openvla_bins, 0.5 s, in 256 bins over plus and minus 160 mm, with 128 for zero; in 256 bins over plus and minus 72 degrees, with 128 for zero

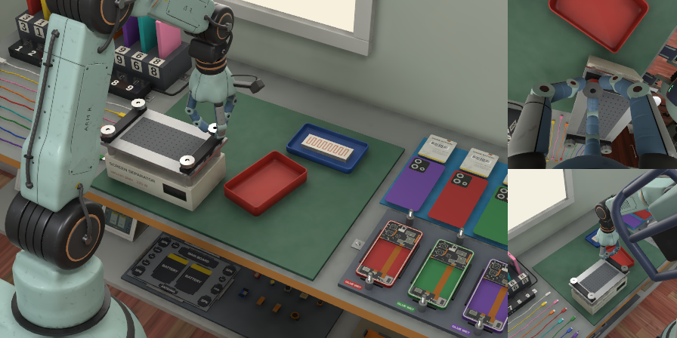R -77 -85 1718, 3 74 67, -68 50 -54, 23, tips 0 -19 146, 17 9 146, -17 11 146. Base. Camera 1222, -2 -75 -66

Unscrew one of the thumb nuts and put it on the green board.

136 90 140 129 161 158 16 128 123 130 135 133 132 121 131 132 128 128 128
